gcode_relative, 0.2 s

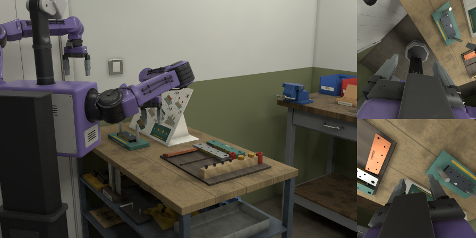R 494 -257 131, -7 -7 -100, 0 100 -7, 62. L 461 90 361, 0 0 -100, 0 -100 0, 94. Base. Camera -1212 -800 621, 94 23 -26, 23 -97 -1

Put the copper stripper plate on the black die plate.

T1 G91 G1 X-19.0 Y-38.2 Z-4.2 A-2.3 B-0.5 C-12.4 S61.7
